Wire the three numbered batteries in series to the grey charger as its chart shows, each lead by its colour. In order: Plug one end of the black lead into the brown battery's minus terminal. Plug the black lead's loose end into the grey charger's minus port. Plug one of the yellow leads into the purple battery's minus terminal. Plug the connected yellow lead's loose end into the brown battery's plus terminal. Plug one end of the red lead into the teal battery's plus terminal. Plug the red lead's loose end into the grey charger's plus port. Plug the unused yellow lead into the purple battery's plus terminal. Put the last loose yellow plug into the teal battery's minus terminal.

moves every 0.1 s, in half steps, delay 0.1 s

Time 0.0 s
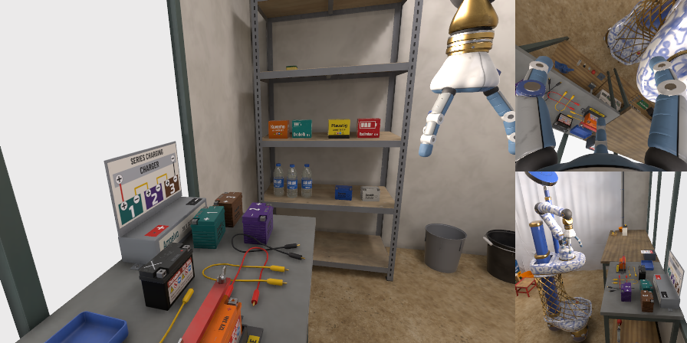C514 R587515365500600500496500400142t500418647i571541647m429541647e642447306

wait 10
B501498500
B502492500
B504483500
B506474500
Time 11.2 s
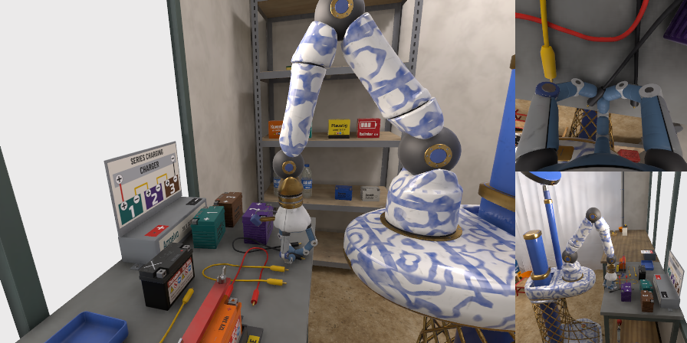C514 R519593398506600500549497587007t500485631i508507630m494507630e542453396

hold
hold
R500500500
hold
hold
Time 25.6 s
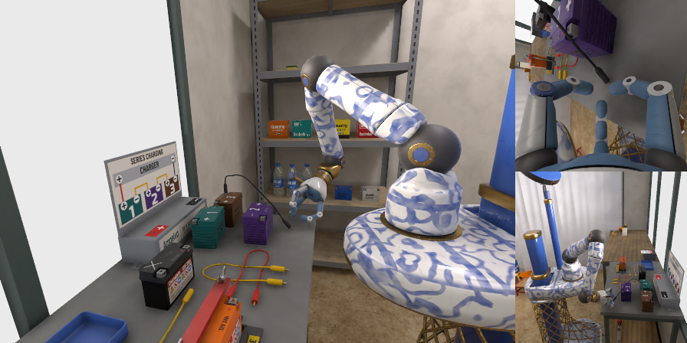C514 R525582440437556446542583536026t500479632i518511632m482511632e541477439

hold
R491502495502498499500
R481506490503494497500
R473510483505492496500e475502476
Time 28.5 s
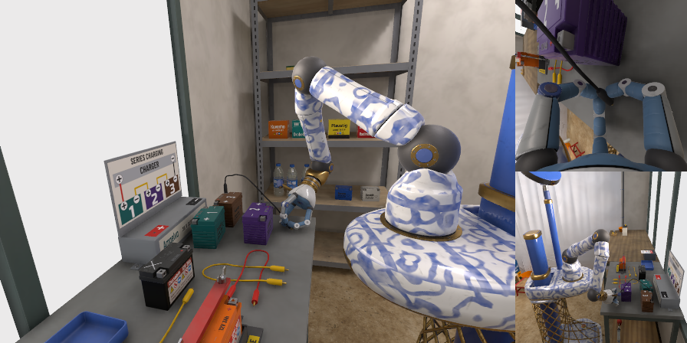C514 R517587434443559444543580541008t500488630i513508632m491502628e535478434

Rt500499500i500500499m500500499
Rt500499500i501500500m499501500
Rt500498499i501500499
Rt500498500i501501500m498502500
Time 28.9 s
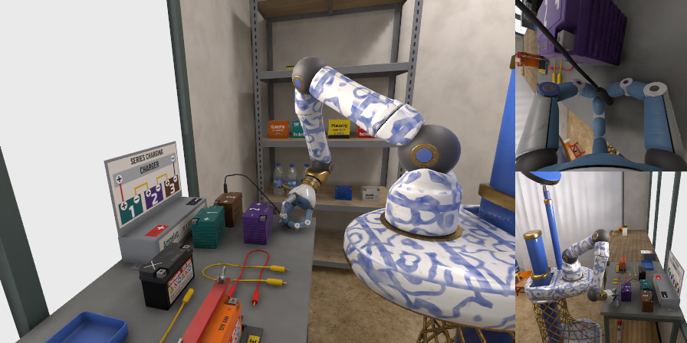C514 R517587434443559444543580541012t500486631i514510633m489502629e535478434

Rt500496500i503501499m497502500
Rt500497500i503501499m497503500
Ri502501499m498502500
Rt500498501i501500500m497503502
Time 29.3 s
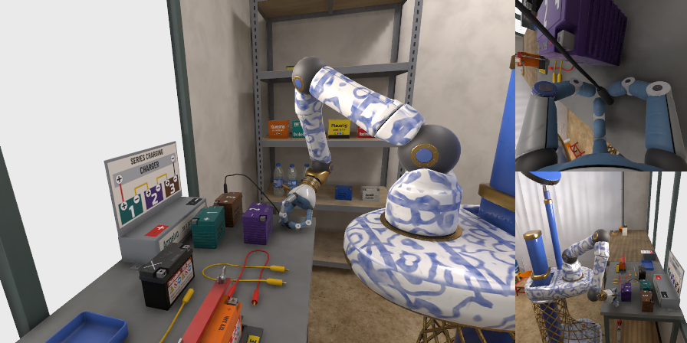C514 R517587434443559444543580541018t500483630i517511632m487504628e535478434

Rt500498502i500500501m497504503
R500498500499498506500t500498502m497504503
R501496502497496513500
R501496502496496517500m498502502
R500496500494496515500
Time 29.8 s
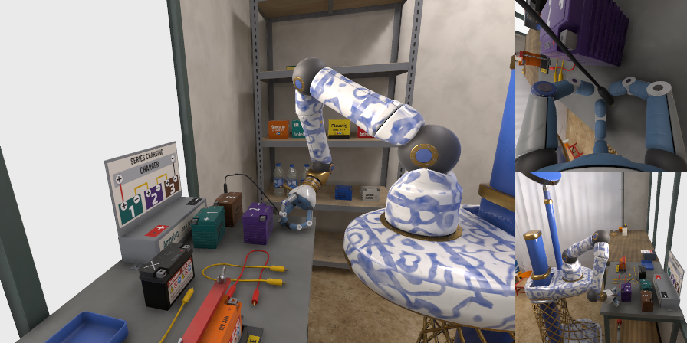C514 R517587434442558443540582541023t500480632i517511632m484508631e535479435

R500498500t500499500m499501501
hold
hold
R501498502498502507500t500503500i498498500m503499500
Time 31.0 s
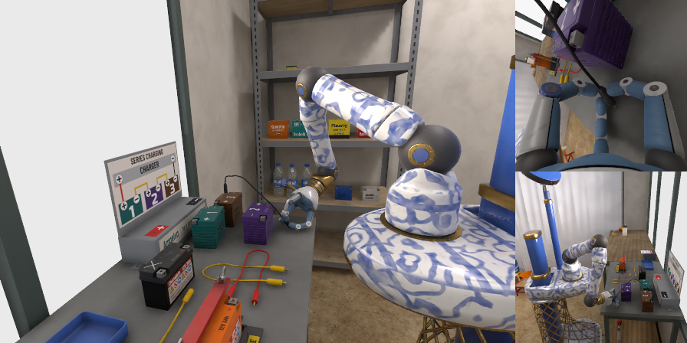C514 R517585434434546441529588537014t500487633i515509633m487508633e538483441

Rt500509494i484491489m515492489
Rm513495492
hold
Rt500508495
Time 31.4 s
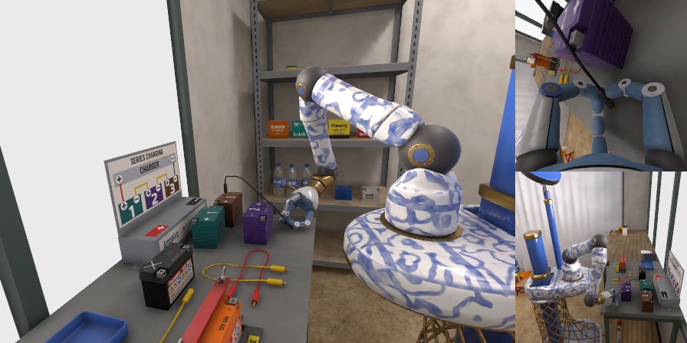C514 R517585434434546441529588537007t500489630i512509631m491499629e538483441

Rt500508495i486489490m513500492
hold
hold
R500494500
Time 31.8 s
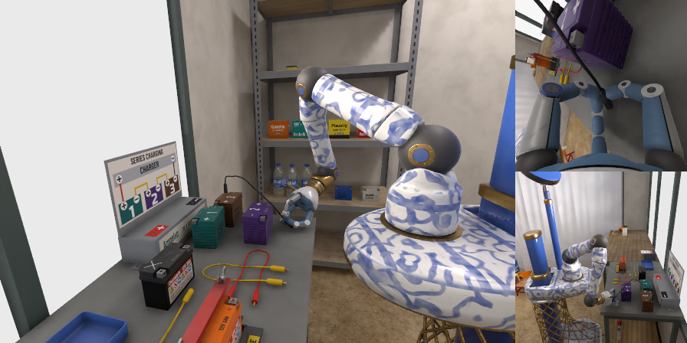C514 R517585434434546441529588537006t500489630i510510631m491498629e538483441

R499484498
R499470498500502500500
R499458498502506499500
R497446500502512496500
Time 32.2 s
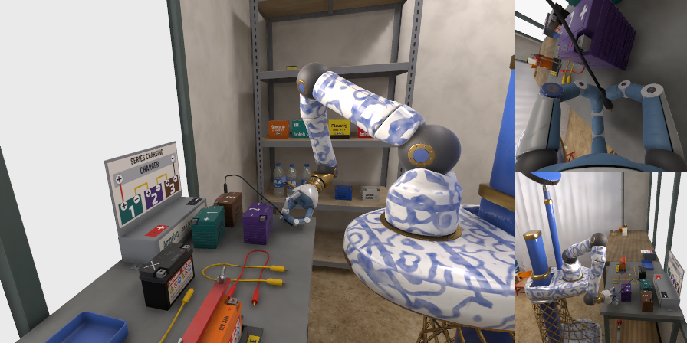C514 R517582434434547441529588537006t500489630i510510631m491498629e539480440

R493430501503516495500
R487410503506522495500
R480388504508528494500e553390401
R474378506508532494500e575388383
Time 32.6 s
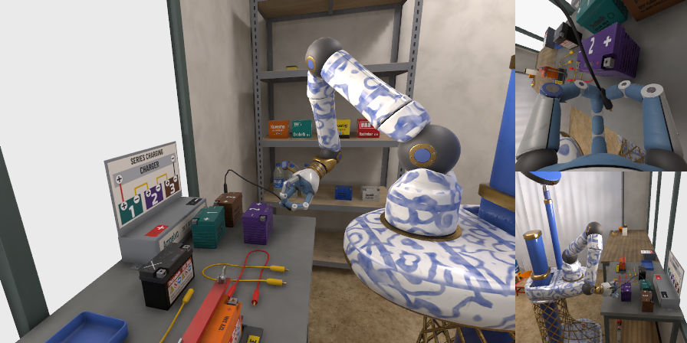C514 R515568435429551451537586536006t500489630i510510631m491498629e545465429

R465376508508536494500
R459382510509538495500
R452382514509540495500
R445388515510542497500
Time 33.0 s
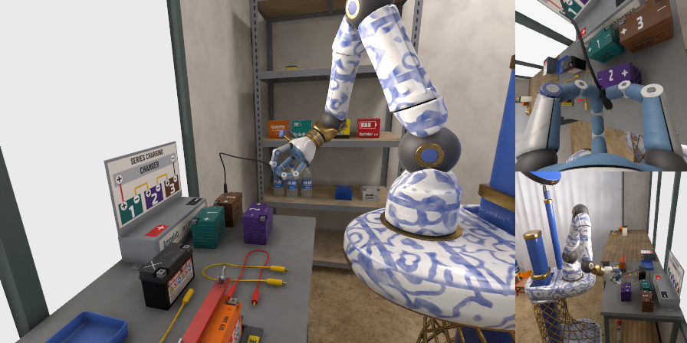C514 R509546437423556469548582531006t500490630i510510631m491498629e565443404

R434396518509546498500
R425404523510548500500
R417414525513550500500
R411432524513550503500
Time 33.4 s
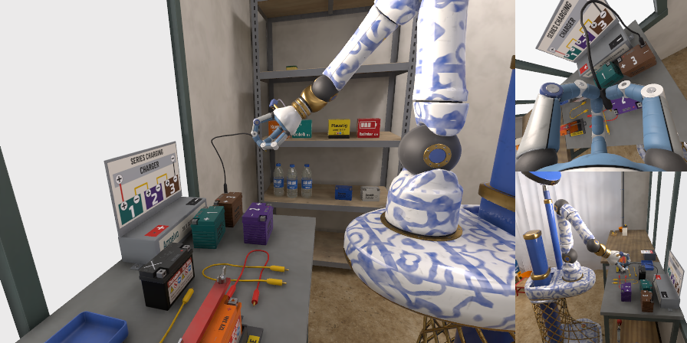C514 R495522442420560502559579518006t500490631i510510631m491498629e590438391

R410452523512548505500
R410470526512546505500
R399492529512548505500
R388514531514550507500
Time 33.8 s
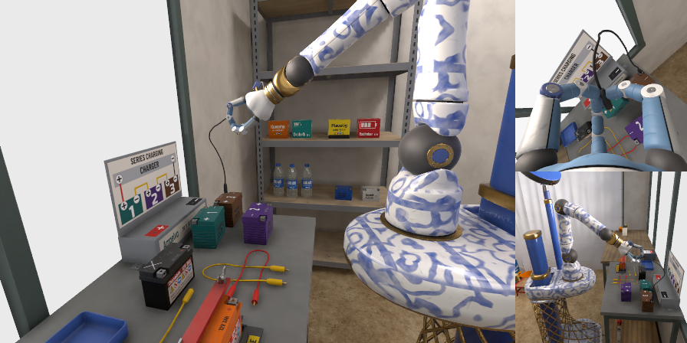C514 R477511448425557533561579503006t500490630i510510631m491498629e586438390

R385540528516546510500e356530511
R395564524516538510500
R411588524511528507500
R421606521507516505500
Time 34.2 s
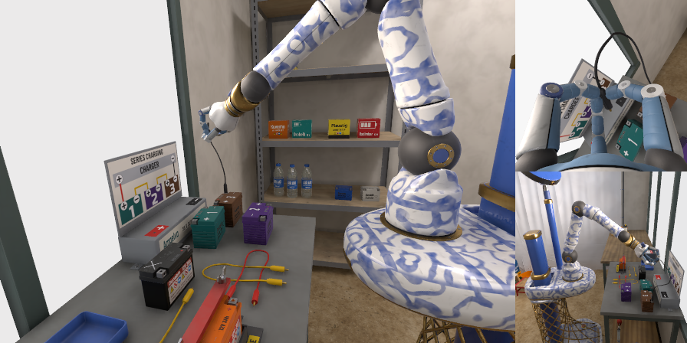C514 R455518455437549561555583491006t500490630i510510631m491498629e559443391

R437618518
R450624518
R463618512
R474612509
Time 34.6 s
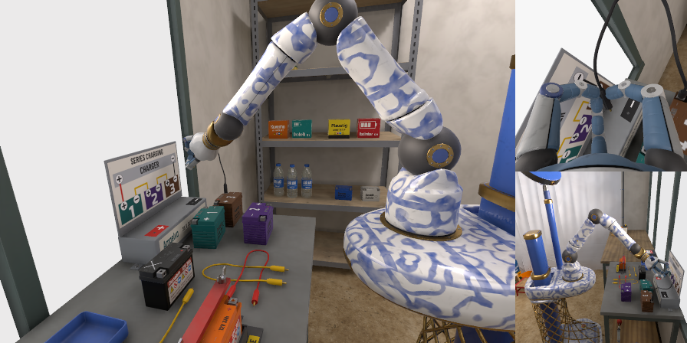C514 R442539459441545567553584489006t500490630i510510631m491498629e536457395

R485592504
R493570504
R497546503
R498534501
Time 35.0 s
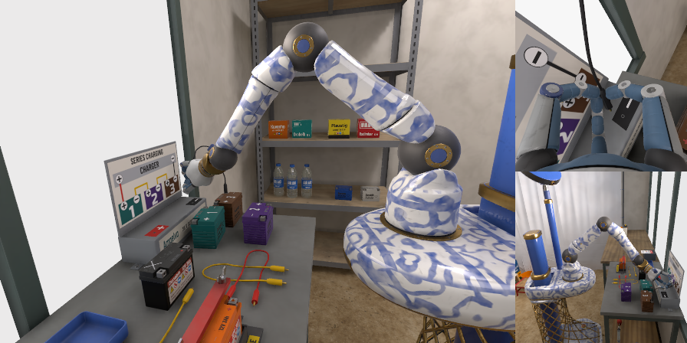C514 R437558460441546567553584489006t500490630i510510631m491498629e525468399

R500518500
R503508500
hold
hold
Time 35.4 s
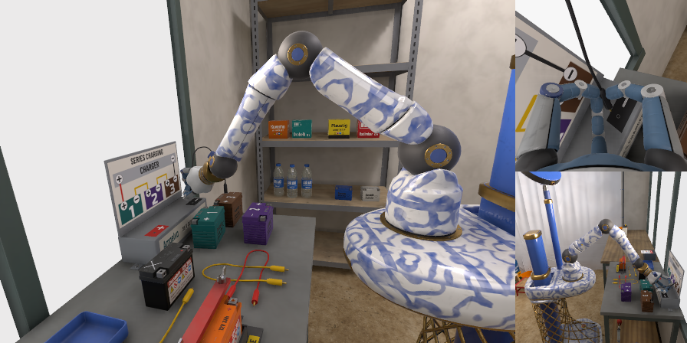C514 R437562460441546566553584489006t500490630i510510631m491498629e523471400

hold
R503502497503500497500
R506504495505498496500
R508506494505498493500
R507506496505498493500
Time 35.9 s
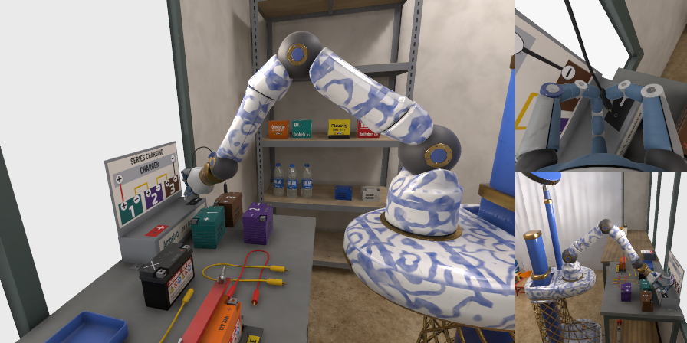C514 R438563460441545567554584491006t500490630i510510631m491498629e523471400

R507508496506498495500
R503508497503498497500
R499508498
R496510498
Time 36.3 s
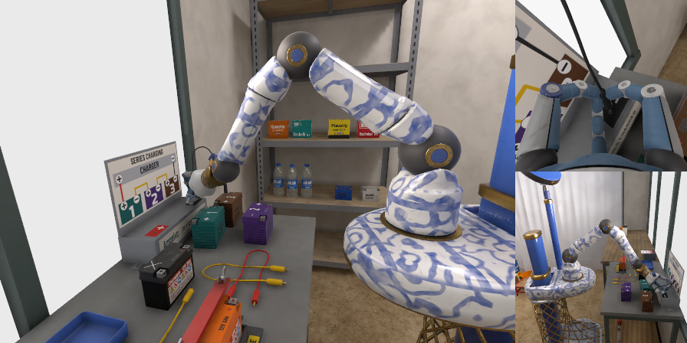C514 R439565459442545567557582495006t500490630i510510631m491498629e522471399

R496510498
R496510498
R497510500
R496510498
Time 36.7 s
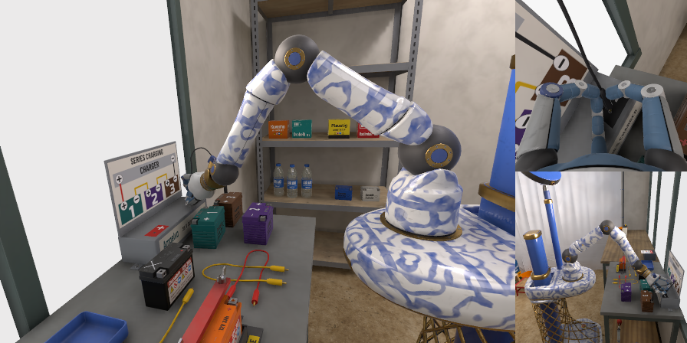C514 R438567458442545567557582495006t500490630i510510631m491498629e521473399

R496510498
R500500500
hold
hold
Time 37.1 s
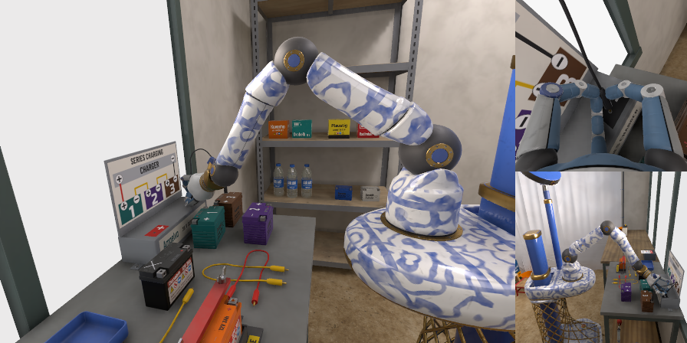C514 R438567458442546567557582494006t500489631i510509631m491497629e521474399

hold
hold
hold
R503498497499500498500
R505498496497500497500
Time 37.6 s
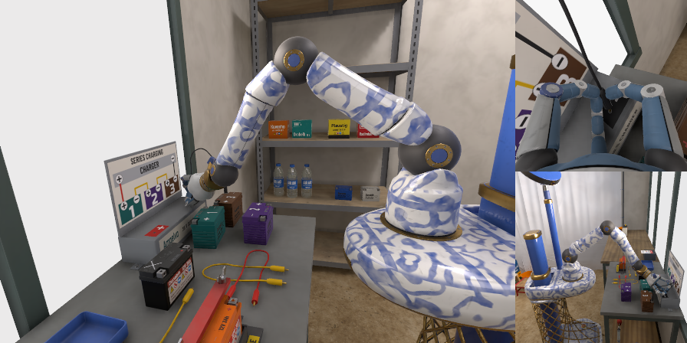C514 R438567458442546567557582494006t500489631i510510631m491498629e521474399

R505498493496498493500
R505498491498496488500t500509494i487487489
R505496488500492484500
R506496485502490480500
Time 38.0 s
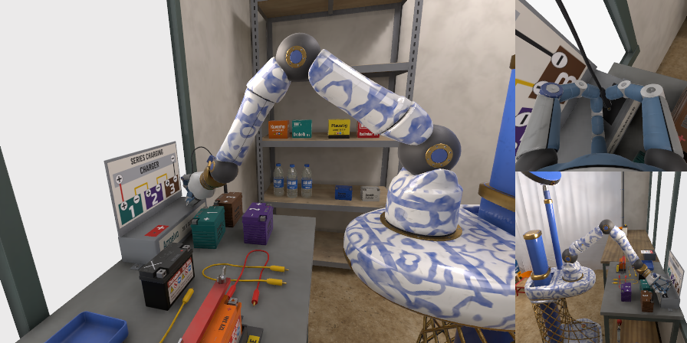C514 R439567458443549566561579494006t500489630i510510631m491497630e522472399

R505496481505488478500
R505498481505488478500
R503500482503488482500t500508495m514501491
R501500486501492486500
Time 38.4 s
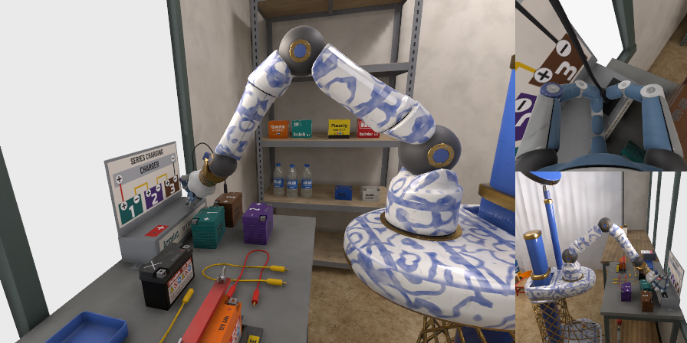C514 R440566454445556563572569501006t500490630i510510632m492497630e523469395

R502500490501496492500i486486487
R501500494
hold
Rm513501492
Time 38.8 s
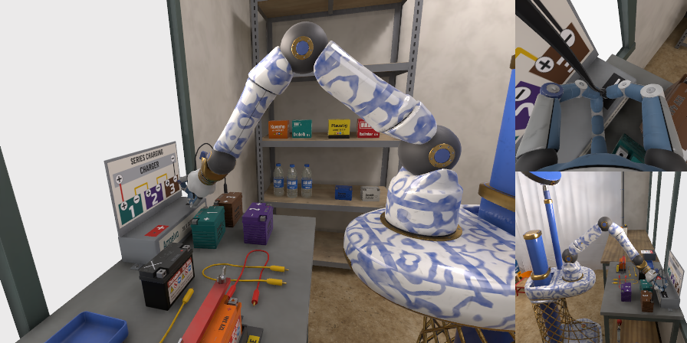C514 R441566452447558561576564505006t500490630i510510633m492497630e524468393

hold
hold
hold
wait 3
Ri485486486
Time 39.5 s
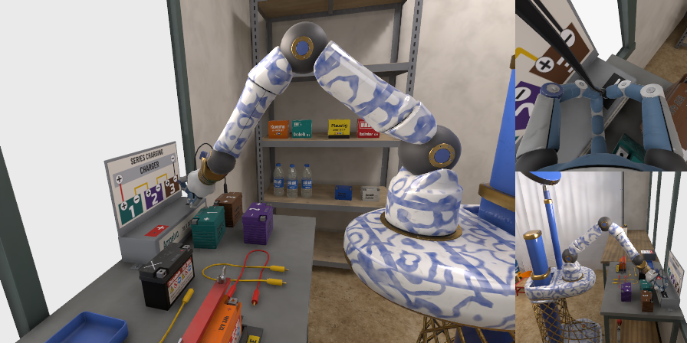C514 R440566452447558561576564505006t500490630i510510633m492497630e524468393

hold
Rm513502492
hold
hold
hold
hold
hold
hold
Rm513502493
hold
hold
hold
Ri485485485
hold
hold
hold
Rm513503493
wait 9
Ri485485484
hold
hold
hold
hold
Rm513504494
hold
hold
hold
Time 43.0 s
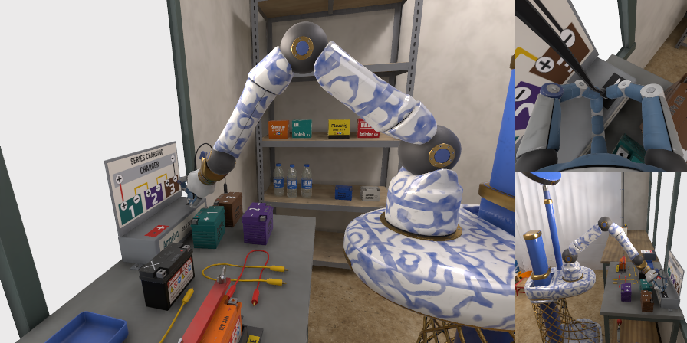C514 R440566452447558561576564505006t500490631i510510633m492497630e524468393

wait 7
Ri485484483
hold
hold
hold
hold
hold
hold
Rt500507496m514504493
hold
hold
hold
hold
hold
Ri484484482
hold
hold
hold
hold
hold
R500504500502500499500
R497508503503500495500
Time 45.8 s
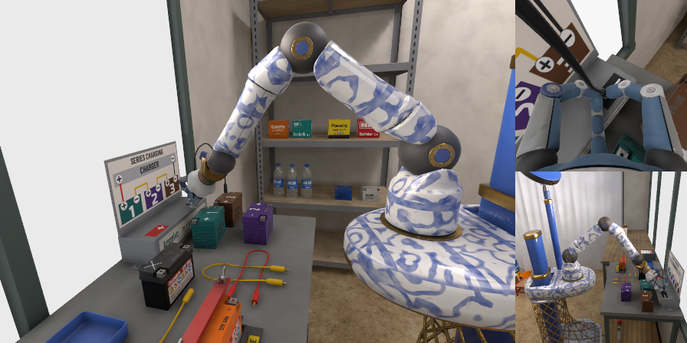C514 R440566452447558561576564505006t500490631i510510633m492497630e524468393

R496510501502500493500
R496510501498500494500
R497510500499500496500
R499510498503500497500
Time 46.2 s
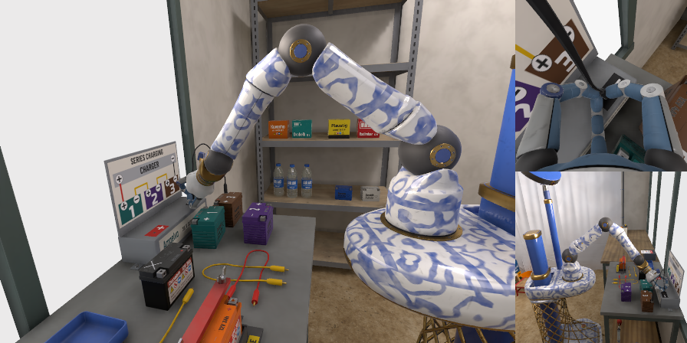C514 R440567453449560562579562505006t500490631i511509632m492497630e523470392

R500512497506500501500
R502512499504500505500
R503512500499500506500
R501512502494500505500t500507497i483486482m514505493
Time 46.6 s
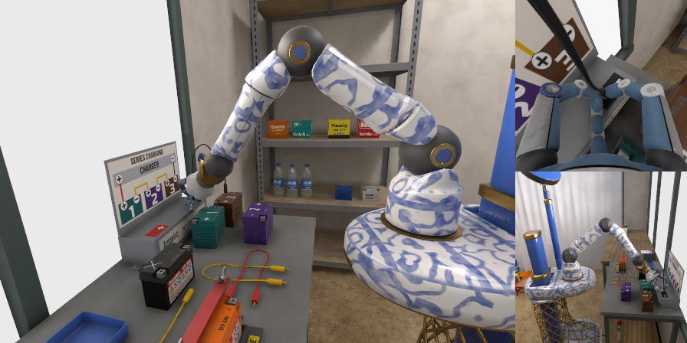C514 R440568452448557564578562508006t500489631i511508632m492497630e522471392

R500512503493500501500
R498512501497500497500
R497514500
R499514498500500497500
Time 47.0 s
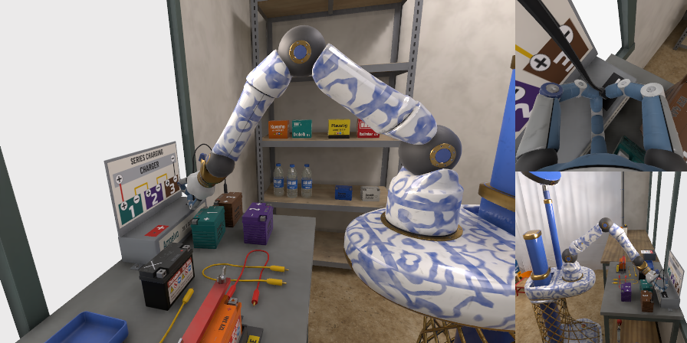C514 R440568453448558562577563506006t500489631i511508632m492497630e522470393

R500514500
hold
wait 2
R500516500t500510496i480486479m516504491
R498516501t500510495i479486478m517503490
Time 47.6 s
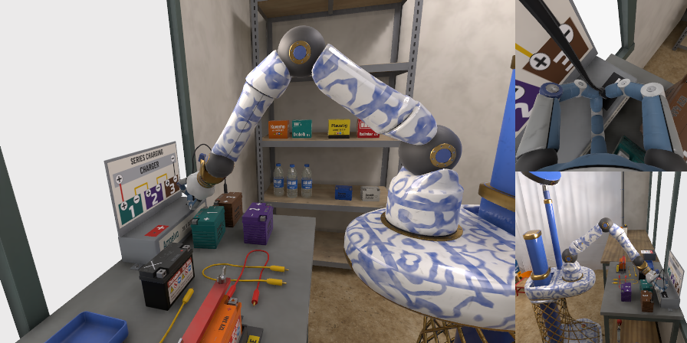C514 R440568453448558563577563506006t500489631i512508632m492497630e522470392

R498516501497500497500
R497516503495500497500t500512492i481488485m517498487
R497516503496500495500
R497516500503500495500
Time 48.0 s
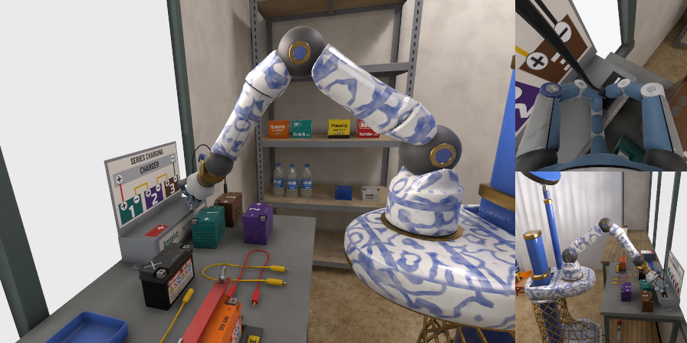C514 R440569453449560561578562504006t500489631i511508632m492496630e522471393

R499516498507500496500
R499516498508500501500
R500518497508500506500i481487484
R502518499506498508500
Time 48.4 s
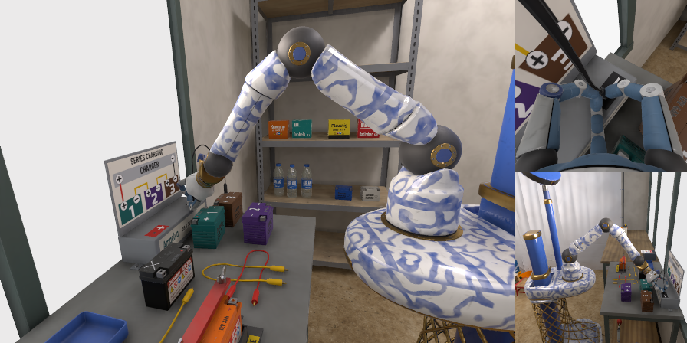C514 R440569453449559562579561506006t500489631i511508633m492496631e522471392

R500518500504498507500
R501516502499500506500
R500516503497500503500t500514491i480486483m517499486
R498516501496500498500
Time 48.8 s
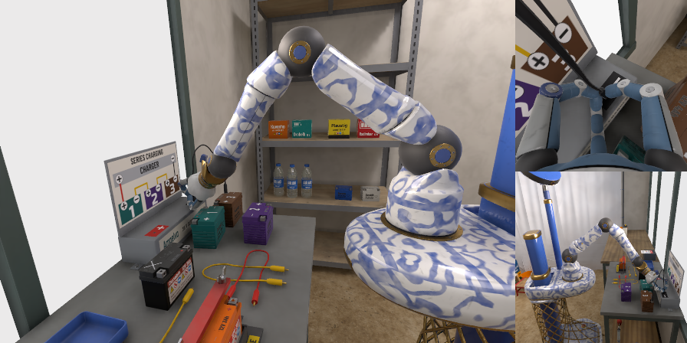C514 R440569453446558561576565505006t500489631i511508633m492496631e522470393

R497516503498500494500
R496516501498500491500
R497518500502500493500
R499518498504500499500
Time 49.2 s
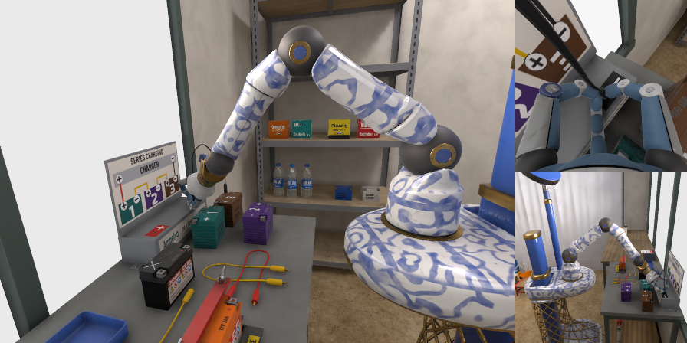C514 R440569453448561560578562504006t500489631i511508633m492496630e522470393

R499518498505500503500
hold
hold
hold
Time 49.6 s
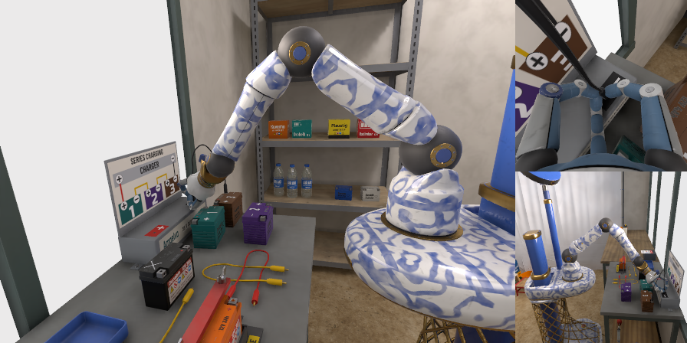C514 R440569453448559561577563505006t500489631i511508633m492496631e522471393

R499518498
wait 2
R497500500502500499500t500507496i489493492m509498493
R499500498t500499500i499500500m501500500
R499498498i501500500m499500500
R502494496t500498500i502500500m499501500
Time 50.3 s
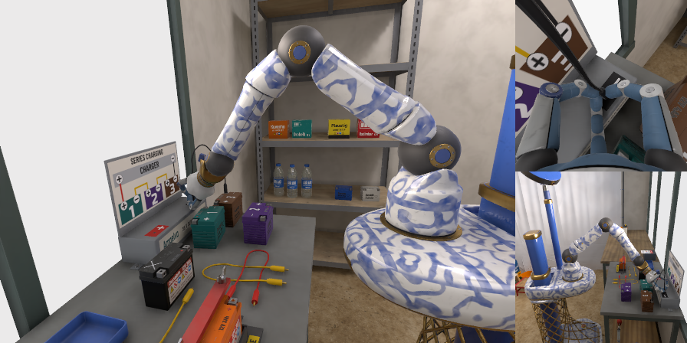C514 R440569453448560561578562505006t500489631i510509633m492496631e522470392

R505486493t500499499m498501499
R513478487t500498499i502501499m498501499
R521468478499500496500t500492500i507503499m491509500
R530464467495498488500t500493501i506502500m491511502
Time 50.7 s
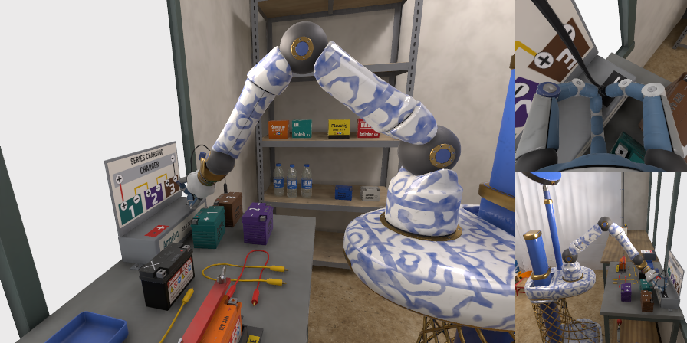C514 R441566451448559562578563506011t500486631i513509633m490497631e524468391

R547468450488494476500m493511502
R567478434480492467500
R580490421477490462500
R585500414475488461500m500502500
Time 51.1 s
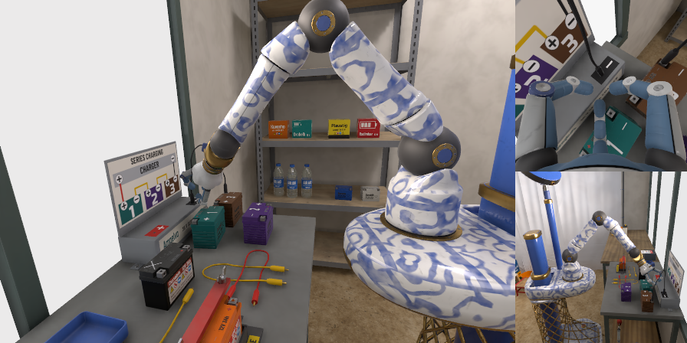C514 R451560441455570555586551505026t500479632i518511633m482509632e534458388

R585508411475486461500
R585514411475486464500
R588518412473486465500
R586520413473486465500
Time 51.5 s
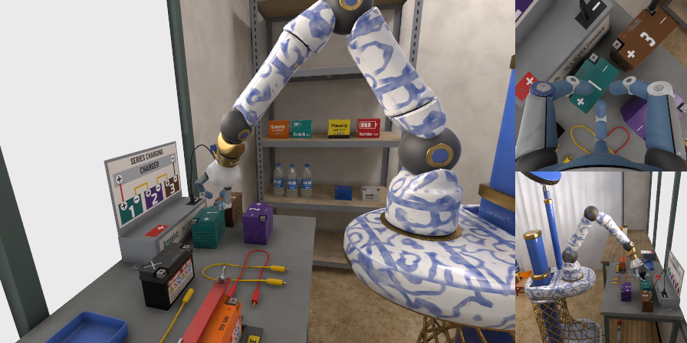C514 R468561423470587539595529507026t500479632i518511633m482510633e546450393

R585524414475486466500
R585528414473486468500
R583532416472486469500
R582536417471484472500e499506540
